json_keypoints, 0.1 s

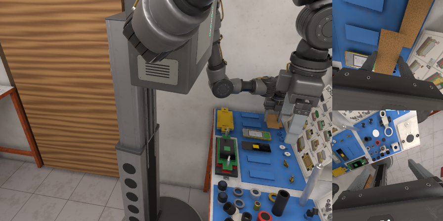R 380 -240 481, 0 0 -100, 0 -100 0, 110. L 451 447 71, 0 1 -100, 99 15 0, 57. Base. Camera 267 -738 775, -28 80 -53, 94 34 1
{"right": {"points": [380.1, -240.4, 600.5, 380.0, -175.5, 480.5, 380.0, -305.5, 480.6]}, "left": {"points": [450.8, 445.8, 191.0, 489.3, 452.5, 71.2, 413.3, 440.8, 70.8]}, "base": [0.0, 0.0, 0.000]}

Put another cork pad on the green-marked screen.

{"right": {"points": [380.0, -239.9, 600.6, 380.1, -175.0, 480.6, 380.0, -305.0, 480.7]}, "left": {"points": [428.0, 390.9, 190.0, 461.9, 396.5, 70.1, 394.3, 386.1, 70.0]}}
